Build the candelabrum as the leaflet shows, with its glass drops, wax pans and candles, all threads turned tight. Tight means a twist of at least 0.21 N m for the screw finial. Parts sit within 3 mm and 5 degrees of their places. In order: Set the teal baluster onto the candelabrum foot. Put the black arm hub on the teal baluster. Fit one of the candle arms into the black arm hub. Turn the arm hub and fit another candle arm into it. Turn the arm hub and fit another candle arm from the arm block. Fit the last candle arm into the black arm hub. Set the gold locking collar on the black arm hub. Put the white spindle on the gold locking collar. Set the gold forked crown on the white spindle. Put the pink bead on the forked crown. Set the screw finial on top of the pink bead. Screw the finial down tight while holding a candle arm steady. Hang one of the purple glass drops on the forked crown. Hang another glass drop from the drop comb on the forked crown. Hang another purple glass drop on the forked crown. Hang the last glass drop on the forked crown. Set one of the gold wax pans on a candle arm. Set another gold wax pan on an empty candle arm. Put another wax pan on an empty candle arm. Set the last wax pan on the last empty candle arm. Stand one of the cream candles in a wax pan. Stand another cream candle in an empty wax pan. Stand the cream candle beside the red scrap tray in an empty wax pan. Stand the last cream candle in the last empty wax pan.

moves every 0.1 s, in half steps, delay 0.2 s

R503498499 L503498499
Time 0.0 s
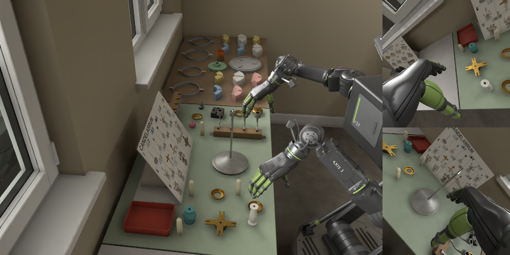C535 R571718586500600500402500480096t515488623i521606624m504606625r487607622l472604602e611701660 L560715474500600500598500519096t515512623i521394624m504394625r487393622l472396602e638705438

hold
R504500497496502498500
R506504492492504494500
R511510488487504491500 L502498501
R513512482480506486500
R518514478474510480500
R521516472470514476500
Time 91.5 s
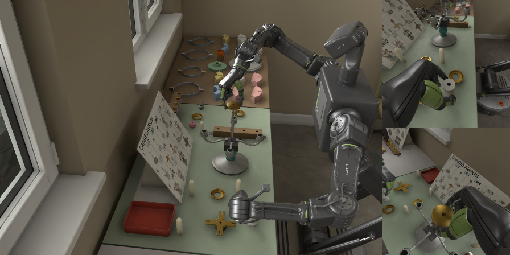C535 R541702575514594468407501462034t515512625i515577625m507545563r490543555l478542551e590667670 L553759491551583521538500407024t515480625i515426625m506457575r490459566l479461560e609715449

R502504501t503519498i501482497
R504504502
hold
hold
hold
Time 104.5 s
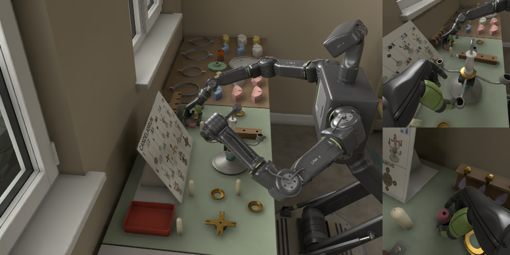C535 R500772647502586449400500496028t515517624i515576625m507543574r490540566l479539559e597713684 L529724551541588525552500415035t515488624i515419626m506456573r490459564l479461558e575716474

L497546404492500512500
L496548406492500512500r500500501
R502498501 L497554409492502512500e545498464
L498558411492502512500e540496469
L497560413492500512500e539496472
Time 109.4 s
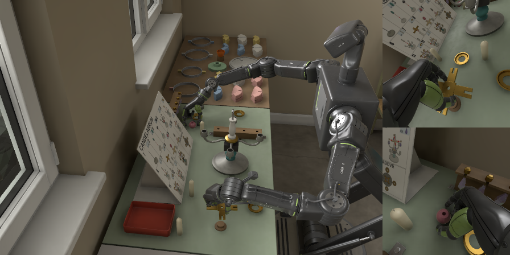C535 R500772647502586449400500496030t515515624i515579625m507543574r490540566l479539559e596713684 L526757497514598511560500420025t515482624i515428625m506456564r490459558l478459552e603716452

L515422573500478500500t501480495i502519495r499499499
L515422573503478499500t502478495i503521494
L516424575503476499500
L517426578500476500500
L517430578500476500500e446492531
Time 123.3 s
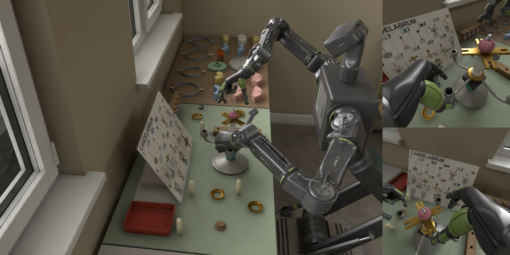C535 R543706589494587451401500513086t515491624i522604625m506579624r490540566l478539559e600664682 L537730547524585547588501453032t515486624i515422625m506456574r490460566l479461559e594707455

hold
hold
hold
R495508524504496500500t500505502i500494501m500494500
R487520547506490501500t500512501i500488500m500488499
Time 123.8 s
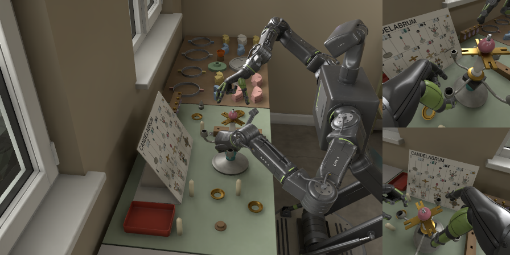C535 R543706589494587451401500513096t515488623i524604625m506606626r490540566l478539559e600664682 L537730547524585547588501453032t515486624i515422625m506456574r490460566l479461559e594707455

R479534572510486503500i500490500
R475542588513484502500t500512500i500494499m500488500
R474546596513482502500t499512500i500492499m500487500
R475546595513482505500t500513500i500490499m500488500e537534537
R475546595513482505500t500512500i500490500m500488500
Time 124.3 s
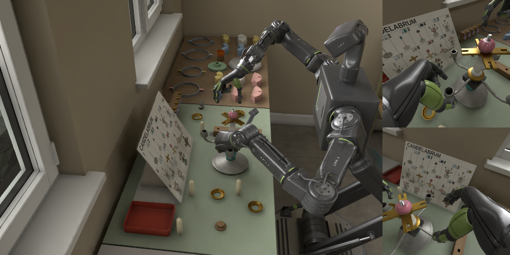C535 R539713603497590457400498503077t515501624i524592626m506593625r490540566l478539559e605671690 L537730547524585547588501453032t515486624i515422625m506456574r490460566l479461559e594707455

R473542594514482503500t501500500i500497500m501500500
R473544594514482503500t500504500i500497500m500498500r500500499
R473546594516482504500i500495500m500496500r499500500
R473546594515482505500m500495500r499500500
R474544592513482505500t500504500i500496500m500496500r500500501e507524508
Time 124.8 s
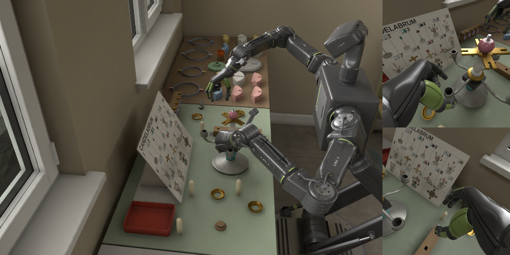C535 R531726629501595468401496486054t515512624i524581625m506581625r490540566l478539559e614680698 L537730547524585547588501453032t515486624i515422625m506456574r490460566l479461559e594707455

R474544592514482503500t500505500r501500500e504518504
R473546594516482504500t500511498i500495499m500495499r500500497l501500498
R473546594516482504500t500502500i500498500m500498500r500500499l501500500
R474544592514482503500t500498500i500501500m500501500r500500501
R474546592514480503500i500502501m500502501
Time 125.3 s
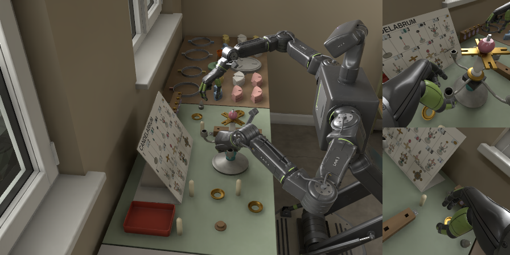C535 R523739655502598481405496469038t515521624i524574625m506574625r490540565l478539559e616688700 L537730547524585547588501453032t515486624i515422625m506456574r490460566l479461559e594707455

R474546592515480505500i500501500
R474544592515482505500
R476544587514484503500
R483544565512488504500e461522476
R490542538507492504500
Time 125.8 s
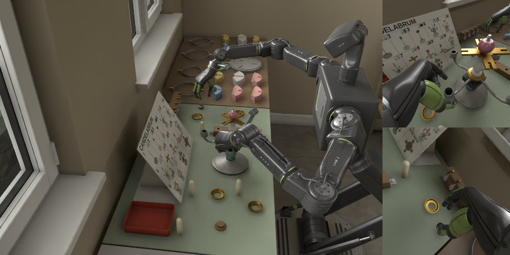C535 R516750678501600493411498454041t515519624i524575625m506575626r490540566l479539559e609696697 L537730547524585547588501453032t515486624i515422625m506456574r490460566l479461559e594707455

R498524517
R502506505
hold
hold
hold
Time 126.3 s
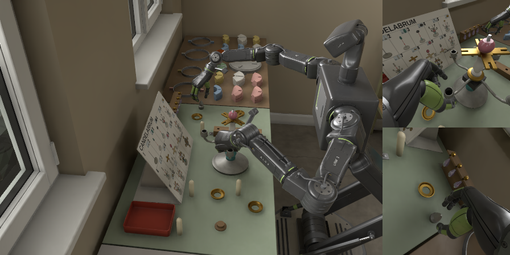C535 R512760691500600499415499447041t515519624i524575625m506575626r490540566l479539559e604701693 L537730547524585547588501453032t515486624i515422625m506456574r490460566l479461559e594707455

hold
hold
R502496496
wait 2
R500498500
hold
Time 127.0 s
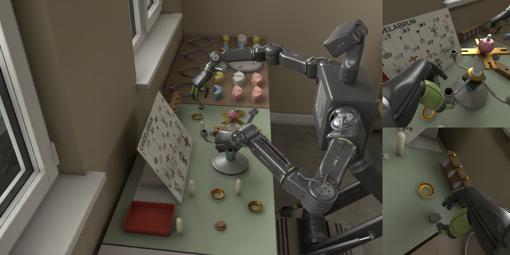C535 R512760691500600499415499447041t515519624i524575625m506575626r490540566l479539559e604701693 L537730547524585547588501453032t515486624i515422625m506456574r490460566l479461559e594707455

R501510498
R503528499
R503542499
R503546499
R503538499
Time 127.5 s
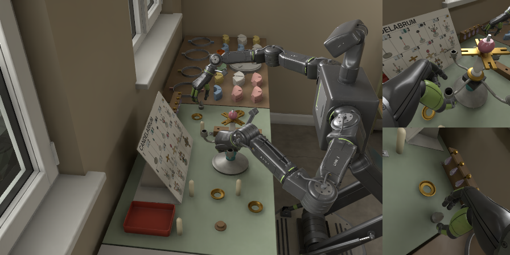C535 R512765691500600499415500447041t515519624i524575625m506575626r490540566l479539559e603702692 L537730547524585547588501453032t515486624i515422625m506456574r490460566l479461559e594707455

R501528498
R501516498
hold
hold
hold
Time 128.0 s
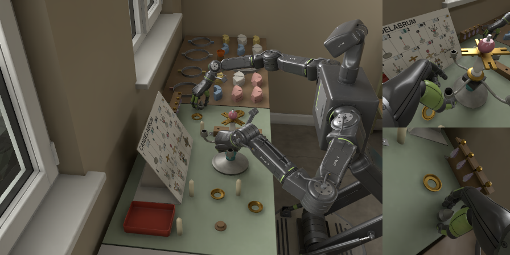C535 R512773690500600499415499447041t515519624i524575625m506575626r490540566l479539559e602707691 L537730547524585547588501453032t515486624i515422625m506456574r490460566l479461559e594707455

hold
R502498501t500505500i500496500m500494499
hold
Ri500496500m500495500
Rt500503500i500496500m500496500
Rt500503500i500496500m500496500
R503498499t500503500i500496500m500495500
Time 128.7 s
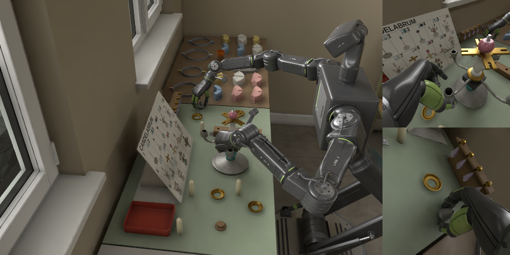C535 R512773691500600499415499447031t515524624i524570625m506569625r490540566l479539559e602708691 L537730547524585547588501453032t515486624i515422625m506456574r490460566l479461559e594707455

Rt500504500i500496500m500496500
Rt500499500i500496500m500501500
Rt500501500i499500500m500499500
R501492498t500509498i499497499m500495498r500500499l500500499
R502474492500496500500t501517496i499494498m500492497r500500497l500500497
R503456481500492500500t501514497i500495499m500494498
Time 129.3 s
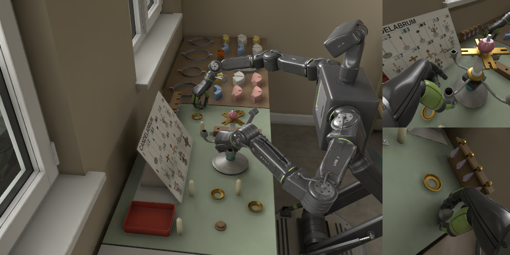C535 R512773691500600499415499447026t515524624i524566626m506566625r490540566l479539559e602708691 L537730547524585547588501453032t515486624i515422625m506456574r490460566l479461559e594707455

R503444450500482500500t501514496i500494498m500493497r500500497e502468505
R505442420500472500500t501515496i499493498r500500497l501501498e495468502
R503442405500468500500t501517495i499492498m499491497r500500497l501501498e489472495
R505446406500466500500t501519494i499491497m499490496r500500497l501501498e485478490
R503444405500466500500t501520494r500500497l500500498e475478483
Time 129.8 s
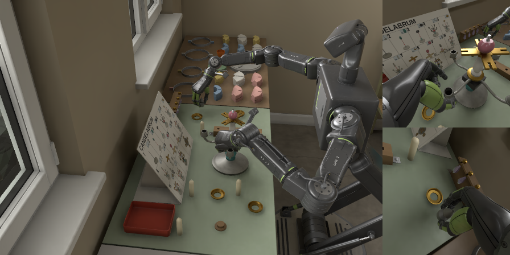C535 R512763681500600499423499436023t515527624i524565625m507564625r490540562l479540556e603702692 L537730547524585547588501453032t515486624i515422625m506456574r490460566l479461559e594707455

R505446406500466500500l500500498e472482479
R503444405500466500500r500501497l500500498e468476475
R506446404500466500500
R506444404498466499500
R505444406498466499500t502519494r499501499l500501499
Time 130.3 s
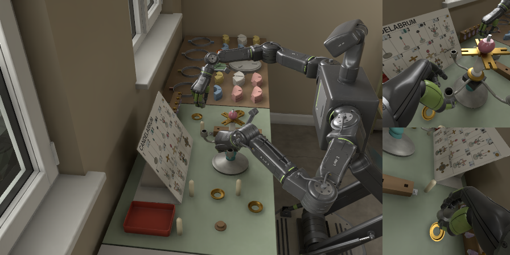C535 R513749655500600500447500415022t515528624i524565625m506564625r491540558l479540553e597695688 L537730547524585547588501453032t515486624i515422625m506456574r490460566l479461559e594707455

R502446407500466500500
R504446408500466500500e458474445
R505446406500466500500r500502499e459472439
R505444406500466500500e461472431
R507446407498466499500
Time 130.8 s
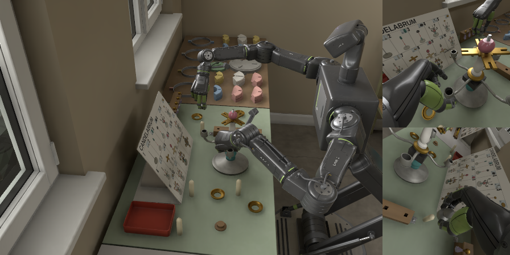C535 R514736632500600500473500404022t515528624i524565625m506564625r490541556l478541551e587690676 L537730547524585547588501453032t515486624i515422625m506456574r490460566l479461559e594707455

R510446409498466499500
R516446410500466500500
R525446412499464502500
R533444413499464502500
R542446416500466500500e488466431
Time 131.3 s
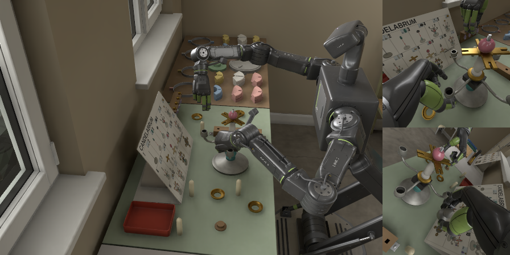C535 R515721606501600500506500400022t515528624i524565625m506564625r490543556l478542551e578683657 L537730547524585547588501453032t515486624i515422625m506456574r490460566l479461559e594707455

R550448420500466500500
R556450425500466500500
R557452428500468500500
R553454435500470500500
R542468456498478499500i498490497
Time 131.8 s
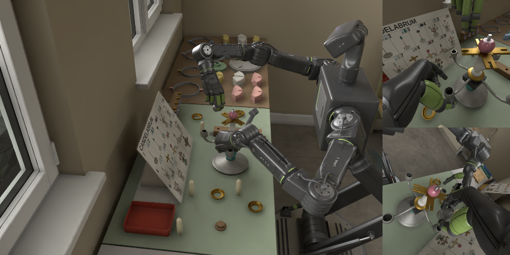C535 R527706581500600500541500409022t515528624i524565625m506564625r490543556l478542551e575675640 L537730547524585547588501453032t515486624i515422625m506456574r490460566l479461559e594707455

R529484479498488499500
R515494496
R507496504500498500500
hold
hold
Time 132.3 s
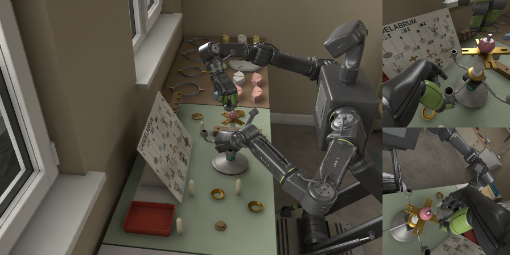C535 R536700570500600500556500417022t515528624i524565625m506564625r490543556l478542551e575672633 L537730547524585547588501453032t515486624i515422625m506456574r490460566l479461559e594707455

R503498499
hold
R512500508
R524502519
R530504524e504500549
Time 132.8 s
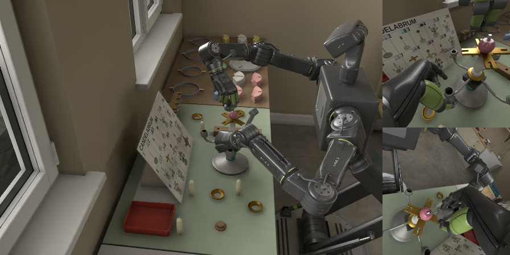C535 R536700570500600500557500418022t515528624i524565625m506564625r490543556l478542551e575672632 L537730547524585547588501453032t515486624i515422625m506456574r490460566l479461559e594707455

R526508520
R517508511
R509506505
R504504502
R504506502
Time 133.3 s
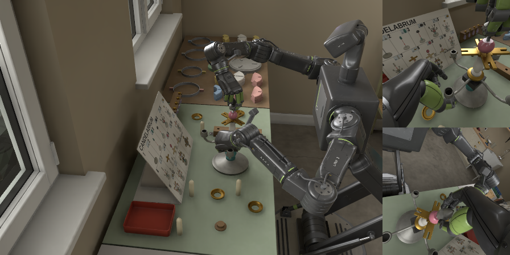C535 R541701574500600500557500418022t515528624i524565625m506564625r490543556l478542551e576673643 L537730547524585547588501453032t515486624i515422625m506456574r490460566l479461559e594707455

R504506502
R504504502
R501504503
R501504503
R504502502
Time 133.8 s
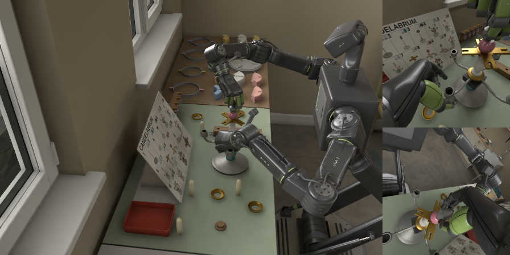C535 R542704574500600500557500417022t515528624i524565625m506564625r490543556l478542551e576674643 L537730547524585547588501453032t515486624i515422625m506456574r490460566l479461559e594707455

hold
hold
hold
Re494518495
Re489532490
R502500501e490536488
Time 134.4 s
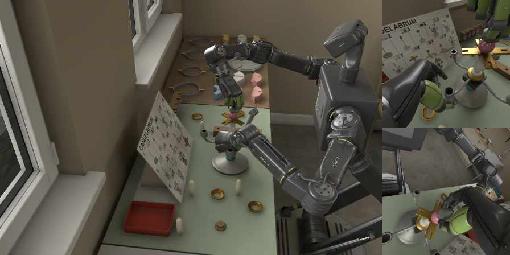C535 R542705575500600500556500417022t516528624i524565625m506564625r490543556l478542551e576675644 L537730547524585547588501453032t515486624i515422625m506456574r490460566l479461559e594707455

Re493532487
hold
hold
hold
hold
